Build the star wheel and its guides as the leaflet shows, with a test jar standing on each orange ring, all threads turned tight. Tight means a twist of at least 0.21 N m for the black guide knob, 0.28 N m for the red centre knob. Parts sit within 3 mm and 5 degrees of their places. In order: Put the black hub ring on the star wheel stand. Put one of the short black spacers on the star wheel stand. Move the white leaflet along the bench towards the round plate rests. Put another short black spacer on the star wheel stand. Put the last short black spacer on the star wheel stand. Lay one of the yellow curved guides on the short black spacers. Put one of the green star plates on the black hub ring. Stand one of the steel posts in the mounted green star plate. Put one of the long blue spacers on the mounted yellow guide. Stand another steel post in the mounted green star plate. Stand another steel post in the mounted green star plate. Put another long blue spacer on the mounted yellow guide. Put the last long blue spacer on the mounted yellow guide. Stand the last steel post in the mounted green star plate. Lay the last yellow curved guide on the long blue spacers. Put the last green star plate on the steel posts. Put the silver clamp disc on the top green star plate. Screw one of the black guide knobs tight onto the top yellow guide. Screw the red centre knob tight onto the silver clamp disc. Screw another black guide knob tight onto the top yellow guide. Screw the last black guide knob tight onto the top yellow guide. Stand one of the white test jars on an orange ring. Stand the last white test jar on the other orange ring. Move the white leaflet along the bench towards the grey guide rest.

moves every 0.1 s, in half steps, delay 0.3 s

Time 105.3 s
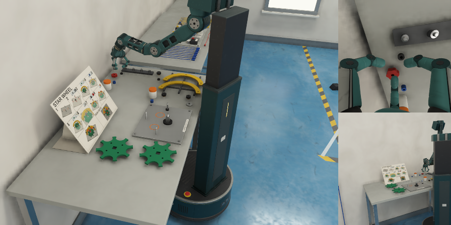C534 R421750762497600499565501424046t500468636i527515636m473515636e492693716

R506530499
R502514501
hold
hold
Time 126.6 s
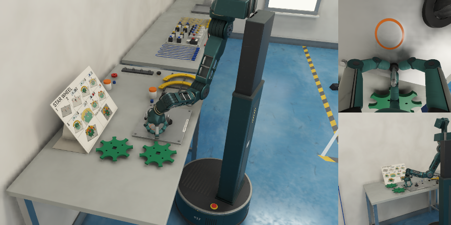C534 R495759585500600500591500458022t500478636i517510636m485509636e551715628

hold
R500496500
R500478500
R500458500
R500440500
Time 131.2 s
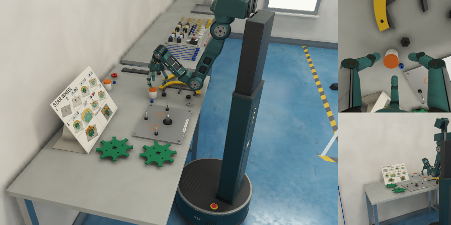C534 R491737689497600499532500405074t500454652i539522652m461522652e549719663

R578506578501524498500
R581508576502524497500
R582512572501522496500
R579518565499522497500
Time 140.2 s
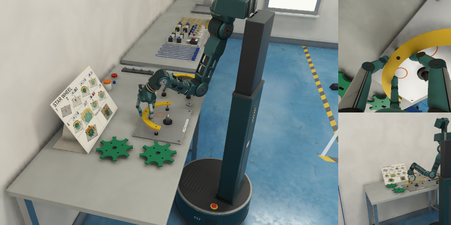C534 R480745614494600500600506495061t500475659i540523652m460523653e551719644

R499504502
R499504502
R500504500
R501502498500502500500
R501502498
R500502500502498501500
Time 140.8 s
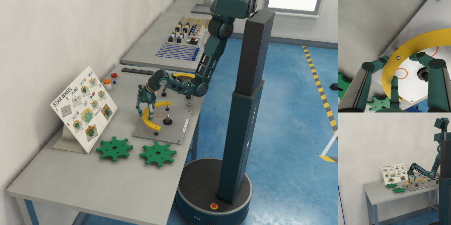C534 R479746615495600501600505495061t500475659i540523652m460523653e551719644

R500502500
R502502501500502500500
R500502500
R500504500500500500500
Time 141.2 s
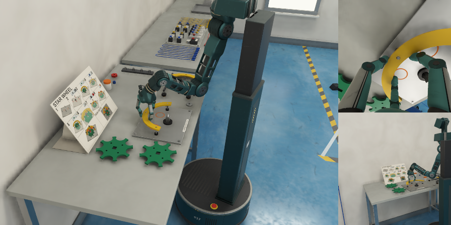C534 R480746614495600501600506495061t500475659i540523652m460523652e551719644

R500502500
hold
hold
R500506500
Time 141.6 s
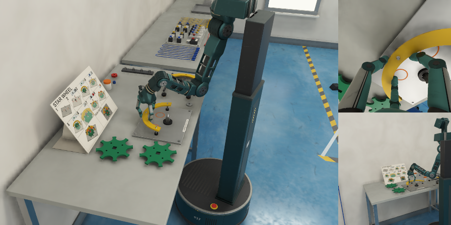C534 R480747614494600501600506495061t500475659i540523652m460523653e551719644

R500514500
R502520501499500502500
R502524501
R500522500
R500518500
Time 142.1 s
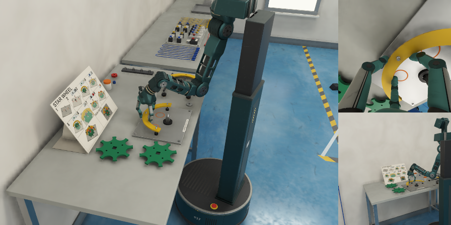C534 R480749614494600501600506495061t500475659i540523652m460523653e552719644

R500510500
hold
hold
Rt500512497i499499500m501499500
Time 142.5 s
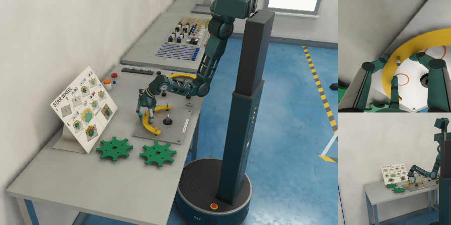C534 R480753614493600501600507495061t500475659i540523652m460523653e554720645

Rt500501500i500500501m501500500
Rt500499500i501501500m499501500
Rt500499499i502501500m498501500
Rt500499499i503502500m497502500
Rt500499499i504502500m496502500
Rt500496496i510506500m491505500
Rt500489494i516509500m484509500
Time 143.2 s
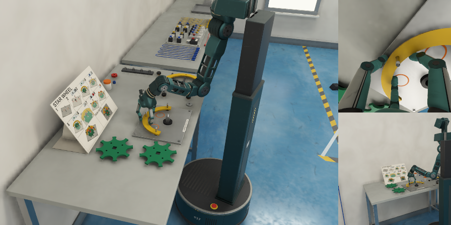C534 R480754614494600501600507495064t500472659i540523652m460523653e554720646

Rt500482495i521512499m479512499
Rt500478497i524514497m475514497
Rt500479499i525515495m474515495
Rt500481500i526515493m474515493
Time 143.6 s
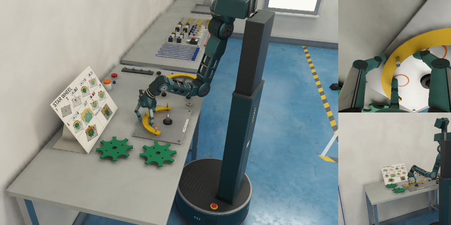C534 R480754615494600501600506495086t500464654i552530653m449529653e554720646

R497500501t500483499i522512492m479512492
Rt500483500m483510492
Rt500487500
Rt500486500
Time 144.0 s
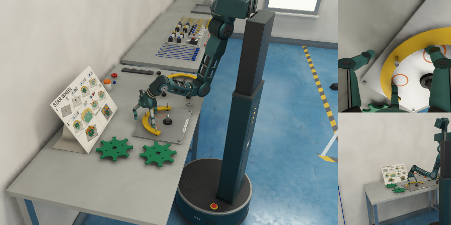C534 R481754614494600501600506495138t500438653i573542653m427542652e554720646

hold
Rm487508492
Ri514508492
Ri513508492m488507491
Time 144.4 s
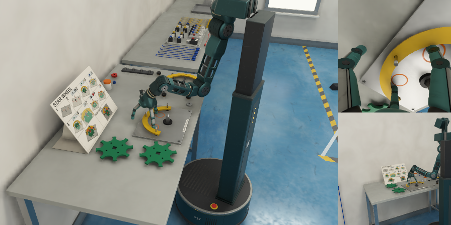C534 R481754614494600501600506495148t500419653i574543653m425543653e554720646

hold
R493500500
R494498501i512507492m489507492
R497498501m489506493
R500498500m490506494
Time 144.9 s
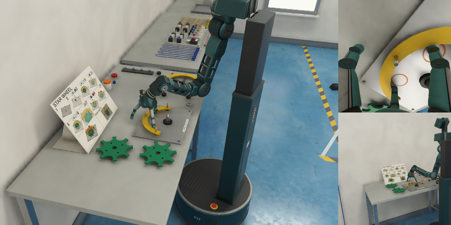C534 R481754614494600501600506495148t500416653i575543653m425543652e554720646

R503498499i510506493m491505495
R503498499m492504496
Ri505503496m495503497
R499488502i503502498m497502499
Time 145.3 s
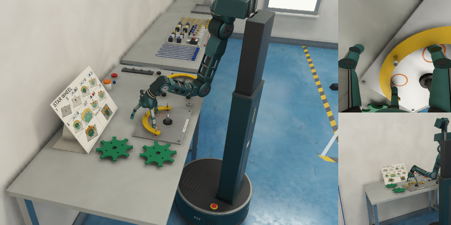C534 R481754614494600501600506495148t500416653i577544651m423544650e555720646

R497470501i501501500m499501500
R497448501i499500501m501500501
R498428499i498499502m502499502
R488432489501498498500i497498502m503498502
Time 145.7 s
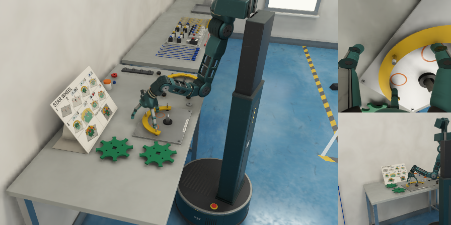C534 R482753614494600501600506495148t500416653i581547648m420546648e555720646

R472458474501494496500i494497503m506497503
R464486464502490497500i494497503
R466506468501490498500m504498502
R478512478
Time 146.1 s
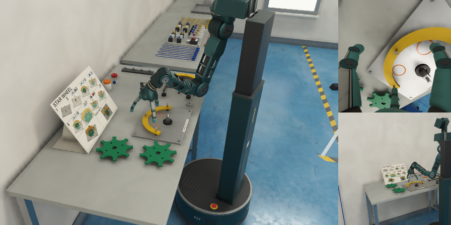C534 R481741614493600501600507495148t500416653i579546649m421546650e550718643

R489506491
hold
hold
hold
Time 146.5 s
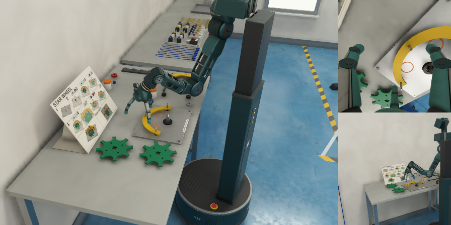C534 R474740607495600501600505501148t500416653i574542652m426543652e544715638

B501500495
B504500481
R501500503 B508500462
B511499446
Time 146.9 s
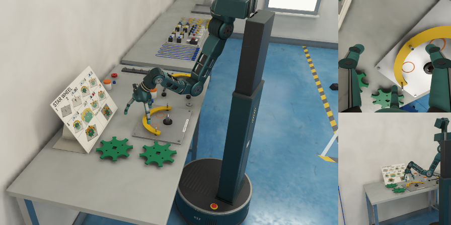C534 R474740607495600501600505501148t500416653i573542652m427542653e543715638

B512499438
R498502503 B512499439
Ri499500500m501500500 B510499450
B507500468
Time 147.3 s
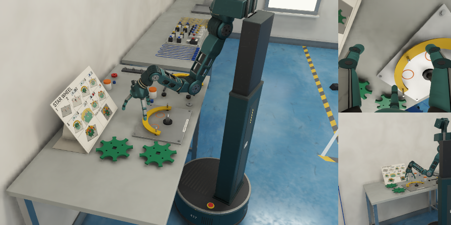C534 R469740619495600501600505492148t500416653i573542652m427542653e540715644

R502498497 B504500489
B504500509
B508500527
R499500497 B514500542
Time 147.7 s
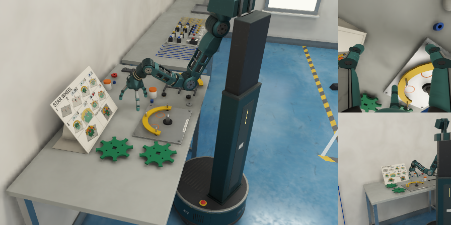C534 R462740641495600502597505477148t500416653i573542652m427542653e537715654

R498502499500498500500 B519501554
R497502501 B523501563
B525501570
R499500497 B526502572
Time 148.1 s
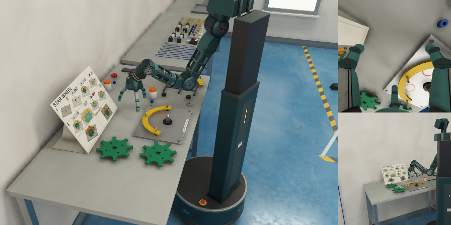C534 R461740634495600502598505483148t500416653i572542652m428542653e534715653

B526502574
B525502570
B523501563
B520501553
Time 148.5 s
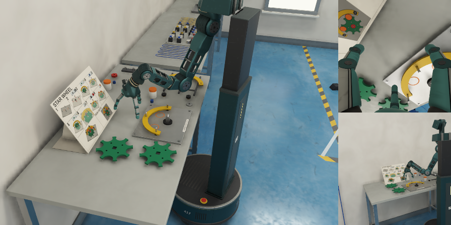C534 R459740616495600500600505504148t500416653i572542652m428542653e527715649

B515501542
R502498501 B510500529
R502498501 B504500513
R501498503
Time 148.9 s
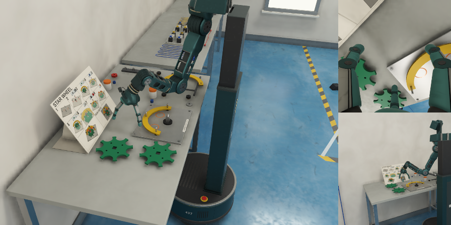C534 R460740598495600500597505523148t500416653i572542652m428542653e521715643

hold
hold
hold
hold
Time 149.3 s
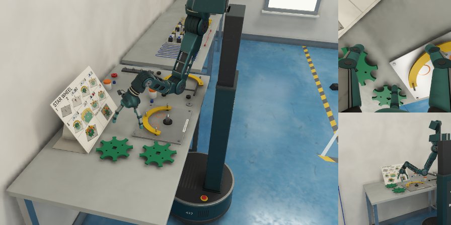C534 R461740593495600499596505528148t500416653i572542652m428542653e520715642

R489496476501496498500
R481490449501490498500
R473486422499484497500
R466486407501480496500
